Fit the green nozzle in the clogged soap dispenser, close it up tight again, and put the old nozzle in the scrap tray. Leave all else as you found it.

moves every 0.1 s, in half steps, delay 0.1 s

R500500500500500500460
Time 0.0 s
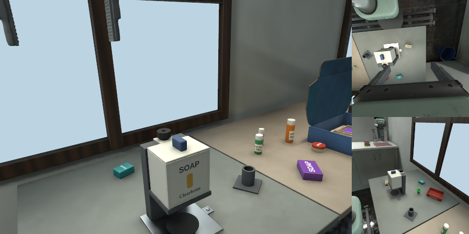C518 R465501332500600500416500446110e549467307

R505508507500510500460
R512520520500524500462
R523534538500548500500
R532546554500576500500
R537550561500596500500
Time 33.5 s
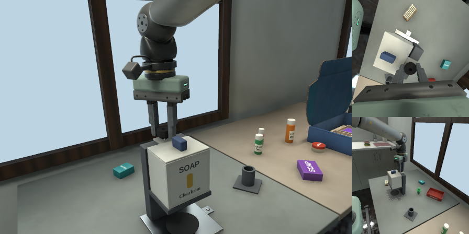C518 R491553375500600500405500531030e553467315

R500496500500384500500
R500496500500384500500
R498494499500384500500
R498494499500384500500
R500496500500382500500
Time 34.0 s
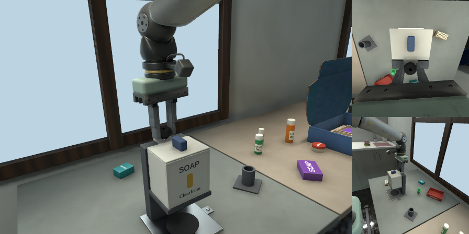C518 R491552375500600500438500422030e555467316

R500502500500382500500
R500502500500384500500
R500500500500384500500
R500500500500384500500
R500498500500384500500
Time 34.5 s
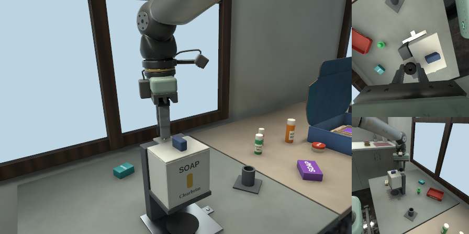C518 R491552375500600500542500409030e556467317

R498498499500382500500
R498500499500382500500
R500500500500384500500
R500500500500384500500
R500500500500394500500
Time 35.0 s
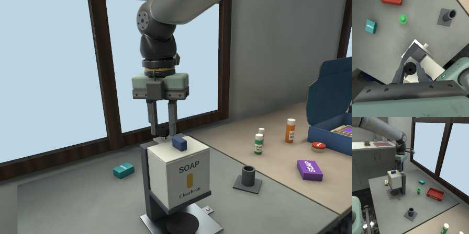C518 R491552375500600500599500487030e556467318

R500500500500430500500
R500500500500466500500
R500500500500480500500
R500500500500484500500
R500500500500484500500
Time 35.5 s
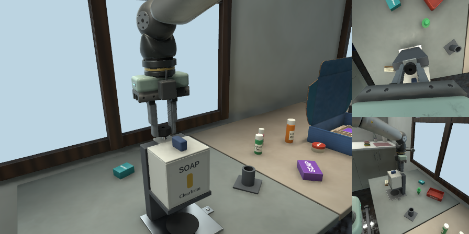C518 R491552375500600500589500546030e557467318

R500500500500484500500
R500500500500484500500
R500498500500484500500
R500498500500484500500
R500500500500484500500
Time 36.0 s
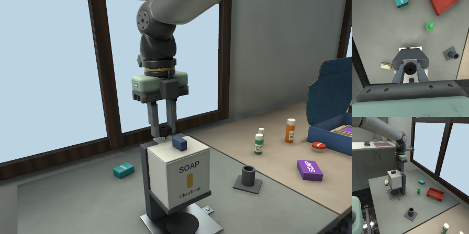C518 R491552375500600500581500559030e557467318

R500500500500486500500
R500500500500486500500
R500502500498484499500e511502517
R500502500498484499500e524504531
R500498500499490502500e523502524
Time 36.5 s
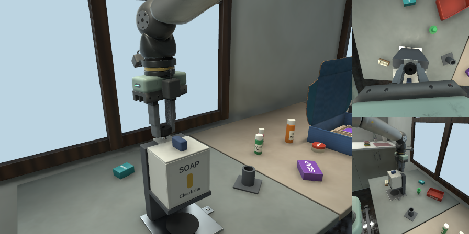C518 R491552375501600500571500570030e559468322

hold
R499500497500498500500
hold
R500500500
R500490500
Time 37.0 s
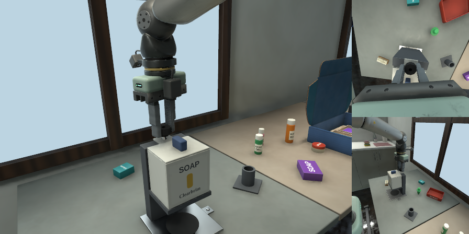C518 R491552375500600500569500573030e561468323

R500478500500502500500
R498470508500508500500
R495468522500518500500
R489490544500532500500
R483518564500544500500
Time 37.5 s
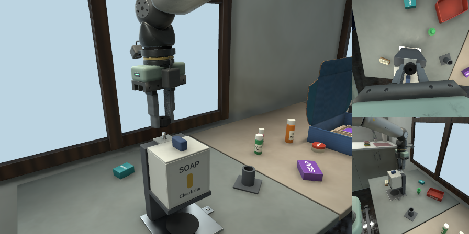C518 R490546377500600500573500568030e561468323

R490544577500556500500
R503558577500568500500
R523566570502578501500
R540570561502582501500
R556570549502584501500
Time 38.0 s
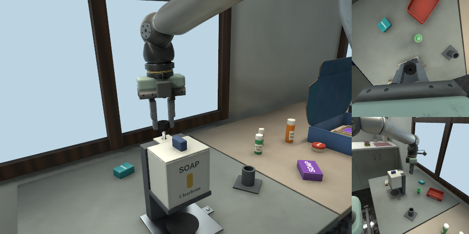C518 R491558396500600499599500517030e555474338

R565570544500586500500
R567568539500584500500
R568568537501584498500
R564572533501580498500
R559578530500576500500
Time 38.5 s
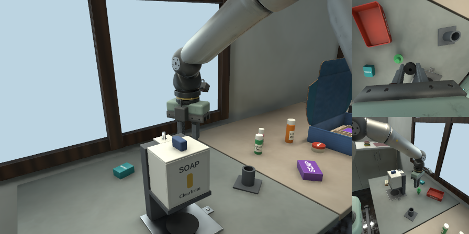C518 R508577408500600500580500440030e556477343

R547582523500566500500
R533584516500556500500
R519570508500540500500
R509550505500524500500
R502532501501512498500
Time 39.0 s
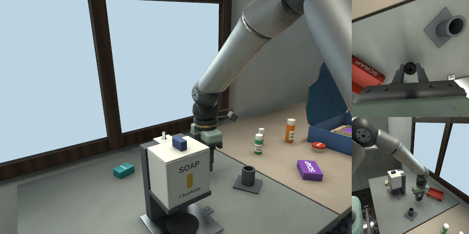C518 R519598413500600500535500406030e553483352

R500520500
R500512500
R500508500
R500504500
hold
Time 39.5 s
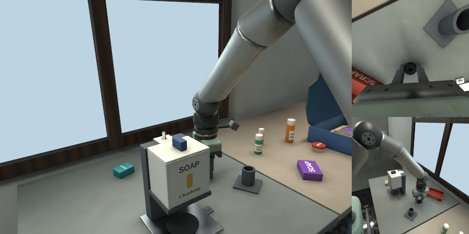C518 R519604414501600500530500404030e552485355

hold
R500500500
hold
hold
hold
R500500500500500500513
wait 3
R500496500
R500480500
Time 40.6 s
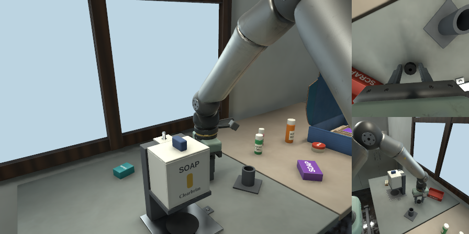C518 R519604414501600500530500404043e552485355

R498458499500504500492
R498430499500514500500
R500408500500524500500
R501398498500532500500
R498398495500536500500
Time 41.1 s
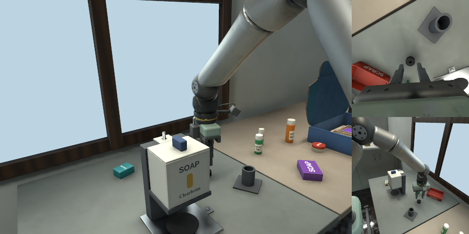C518 R519589414500600500520500402035e554480347

R493398487499540502500
R491402475500544500500
R484412455500546500500
R475424436500546500500
R472438426498546499500
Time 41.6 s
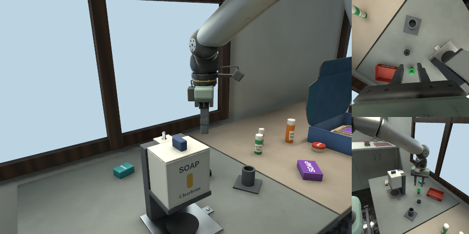C518 R516560406500600501476500403035e558470329

R468450417498548499500
R467456411500548500500
R466460408500546500500
R465464410497544501500
R465468410499542502500
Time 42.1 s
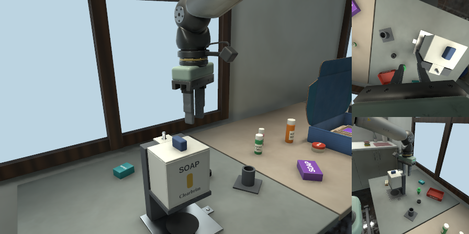C518 R508548385500600501440501420035e561466315

R467480411500536500500
R469496419498532499500
R478524445498524499500
R489544471500516500500
R497544489
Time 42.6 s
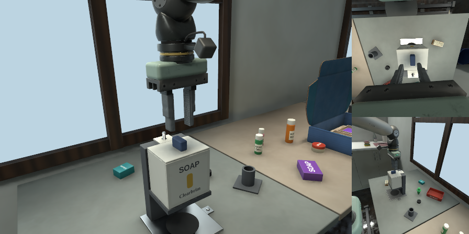C518 R500545363500600500418501443035e566464305

R499534497
R500522500
R499512502499500502473
R500504500
hold
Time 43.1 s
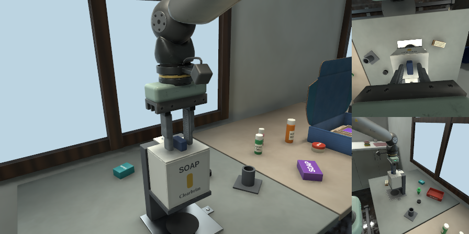C518 R499554362500600500416500446024e564464306

hold
hold
hold
R500488500
R500472500
R500448500
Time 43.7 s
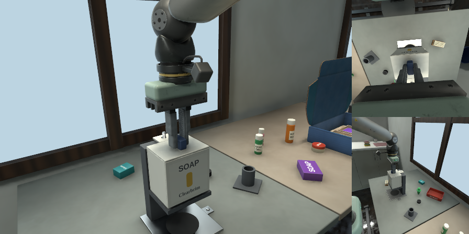C518 R499552362500600500416500446015e565464306

R500426500
R502406501
R497396501
R484398500
R466408500
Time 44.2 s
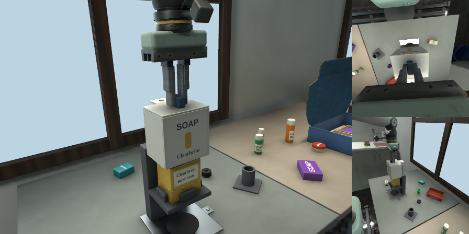C518 R498526362500600500416500446015e567464303

R436438499
R410472499
R396504498
R396522498500500500500
R396536498
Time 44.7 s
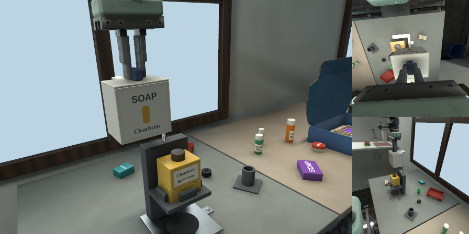C518 R475519361500600500416500446015e552468315

R400546500
R414562499
R430578498
R453592499
R474602502
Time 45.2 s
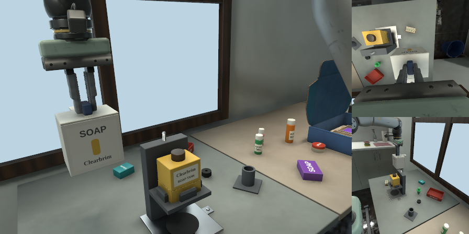C518 R454536361500600500416500446015e537474323

R491606500
R498606499
R502606501
R502600501
R502580501
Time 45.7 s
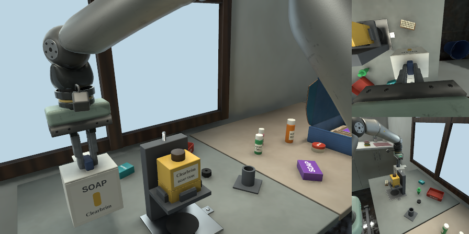C518 R452568361500600500416500446015e530479328

R500556500
R501534498
R501520498
R500510500
R500508500
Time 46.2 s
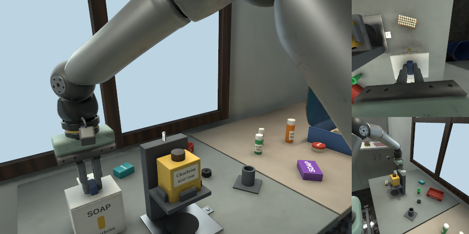C518 R452577361500600500416500446015e528481329

R500506500
hold
hold
R500500500
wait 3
R500500500500500500521
hold
hold
